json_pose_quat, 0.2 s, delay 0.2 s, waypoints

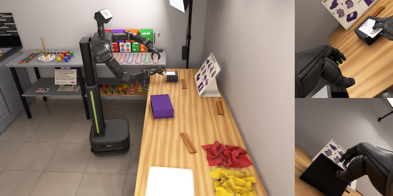R 634 -23 78, 86 -13 -50, 49 -8 87, 22, tips 12 22 105, 20 57 106, 5 56 105, -8 34 55, -18 33 50. L 564 155 167, 0 0 -100, -98 18 0, 50, tips 13 -8 105, 18 -71 105, 4 -71 105, -10 -71 102, -23 -73 92. Base. Camera 313 -2126 1037, 6 86 -51, 100 -8 -3
{"right": {"position": [0.634, -0.023, 0.078], "rotation": [0.380, 0.657, 0.563, 0.327], "gripper": 0.022, "thumb": [0.012, 0.022, 0.105], "index": [0.020, 0.057, 0.106], "middle": [0.005, 0.056, 0.105], "ring": [-0.008, 0.034, 0.055], "little": [-0.018, 0.033, 0.050]}, "left": {"position": [0.564, 0.155, 0.167], "rotation": [0.002, 0.640, -0.768, -0.001], "gripper": 0.050, "thumb": [0.013, -0.008, 0.105], "index": [0.018, -0.071, 0.105], "middle": [0.004, -0.071, 0.105], "ring": [-0.010, -0.071, 0.102], "little": [-0.023, -0.073, 0.092]}, "base": [0.000, 0.000, 0.000]}

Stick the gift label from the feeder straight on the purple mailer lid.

{"right": {"position": [0.634, -0.024, 0.078], "rotation": [0.379, 0.657, 0.564, 0.326], "gripper": 0.003, "thumb": [0.013, 0.032, 0.105], "index": [0.020, 0.045, 0.106], "middle": [0.005, 0.047, 0.105], "ring": [-0.008, 0.034, 0.056]}, "left": {"position": [0.564, 0.156, 0.167], "gripper": 0.051, "index": [0.017, -0.072, 0.105]}}
